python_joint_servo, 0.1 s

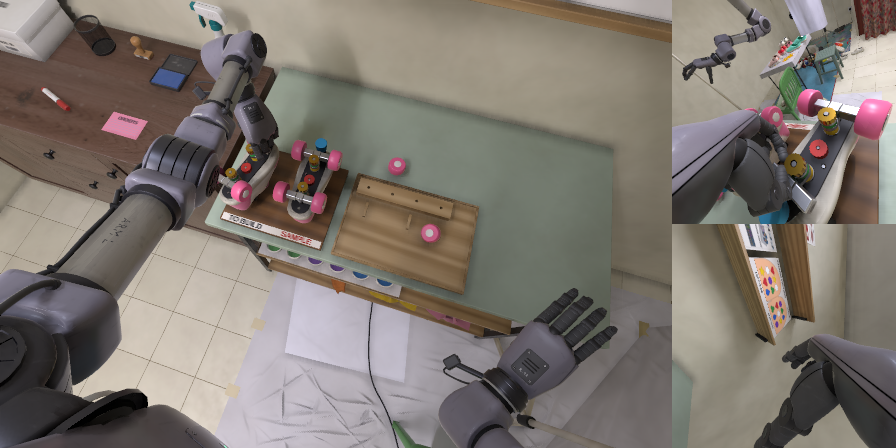R joints -26 0 136 123 21 -151, 444 -256 299, 75 -49 -44, 58 16 80, 96, tips 15 -12 123, 26 105 124, 5 106 125, -16 106 122, -40 102 103. L joints 49 25 35 43 -114 -132, 499 448 159, 0 -1 -100, 46 89 -1, 0, tips 13 -37 106, 21 -53 108, 5 -45 63, -12 -43 56, -28 -40 51. Torso joints 602. Base. Head 33 69. Camera 207 30 869, 30 20 -93, 54 -84 0
right.servo_j([-0.461, 0.006, 2.373, 2.153, 0.365, -2.635])
right.gripper.move(0.096)
right.move_thumb(0.015, -0.012, 0.123)
right.move_index(0.026, 0.105, 0.124)
right.move_middle(0.005, 0.106, 0.125)
right.move_ring(-0.016, 0.106, 0.122)
right.move_little(-0.040, 0.102, 0.103)
left.servo_j([0.862, 0.439, 0.612, 0.751, -1.995, -2.311])
left.gripper.move(0.000)
left.move_thumb(0.013, -0.037, 0.106)
left.move_index(0.021, -0.053, 0.108)
left.move_middle(0.005, -0.045, 0.063)
left.move_ring(-0.012, -0.043, 0.056)
left.move_little(-0.028, -0.040, 0.051)
torso.move(0.602)
base.move(0.000, 0.000, 0.000)
head.move(0.575, 1.201)

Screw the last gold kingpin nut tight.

right.servo_j([-0.462, 0.005, 2.374, 2.153, 0.364, -2.636])
left.servo_j([0.859, 0.441, 0.613, 0.752, -1.992, -2.308])
left.gripper.move(0.006)
left.move_thumb(0.014, -0.028, 0.108)
left.move_index(0.022, -0.058, 0.108)
left.move_middle(0.005, -0.044, 0.063)
left.move_ring(-0.012, -0.042, 0.056)
left.move_little(-0.027, -0.039, 0.051)
head.move(0.572, 1.200)
